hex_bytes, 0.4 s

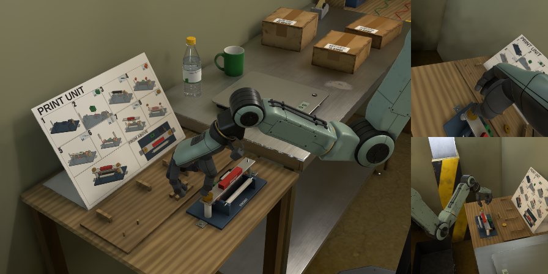R -44 749 886, 0 100 0, -99 0 14, 33, tips 19 30 148, 31 82 150, 8 82 150, -13 48 80. Base. Camera 813, -1 56 83, 100 2 0

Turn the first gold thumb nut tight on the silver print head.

7BF7257ED8057ED253B78800800800800800800800800800800800800800800800
